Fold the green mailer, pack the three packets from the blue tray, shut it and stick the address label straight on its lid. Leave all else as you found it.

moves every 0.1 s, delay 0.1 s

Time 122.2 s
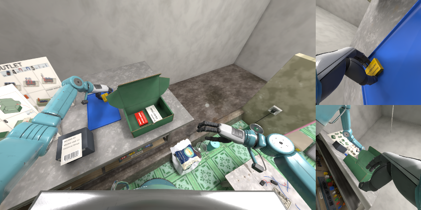C550 R552609303439574529433433532050t515514624i521579626m504580625e614588216 L411629380480595526421500439040t515481624i521427625m504426625e405579285 E500550

Li499508499
hold
hold
L500478500
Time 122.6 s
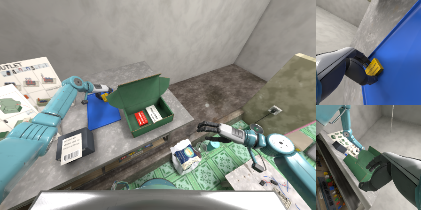C550 R552609303439574529433433532050t515514624i521579626m504580625e614588216 L411629380480595526421500439039t516481624i521427626m504427625e405579285 E500550

L501457499
L501447493
L502452483500501500500
L505467465499502499500
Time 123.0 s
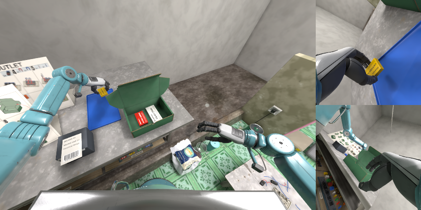C550 R552609303439574529433433532050t515514624i521579626m504580625e614588216 L412615379480594526421500439039t516481624i521427626m504427625e400576284 E500550

L508484447498503499500
L509495438498504499500
L510499436498504499500
L510502436498504498500
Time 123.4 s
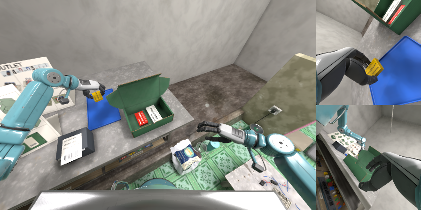C550 R552609303439574529433433531050t515514624i521579626m504580625e614588216 L415605357482595526418499443039t516481624i521427626m504427625e389579270 E500550

L510502436498504498500t499489498
L511501436498504498500
L514501437498505499500e483488451
L526501447497505499500
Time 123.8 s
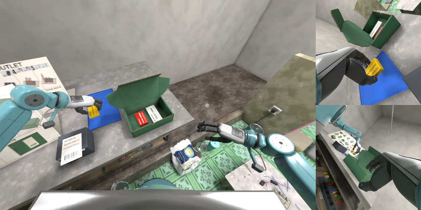C550 R552609303439574529433433531050t515514624i521579626m504580625e614588216 L420606330485596525415500448039t515481624i521427626m504427625e378576248 E500550

L540502460497505498500
L551502484497504498500
L558502505498504499500e525529540
L560500518e537534552
